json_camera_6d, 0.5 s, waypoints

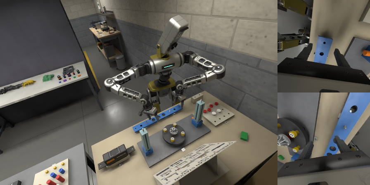R 123 218 1043, 39 80 46, -72 -5 69, 73. L 362 102 1165, 16 77 61, 42 51 -75, 73. Base. Camera 1685, -16 -77 -61
{"right": {"position": [0.123, 0.218, 1.043], "rotation": [-0.577, 0.601, -0.553, -0.717, -0.050, 0.695], "gripper": 0.073}, "left": {"position": [0.362, 0.102, 1.165], "rotation": [0.894, -0.376, 0.246, 0.421, 0.509, -0.751], "gripper": 0.073}, "base": [0.000, 0.000, 0.000]}

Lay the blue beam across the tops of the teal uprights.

{"right": {"position": [-0.025, 0.255, 1.049], "rotation": [-0.888, 0.387, -0.248, -0.429, -0.503, 0.750], "gripper": 0.073}, "left": {"position": [0.364, 0.103, 1.165], "rotation": [0.895, -0.373, 0.246, 0.419, 0.510, -0.751], "gripper": 0.073}, "base": [0.000, 0.000, 0.000]}
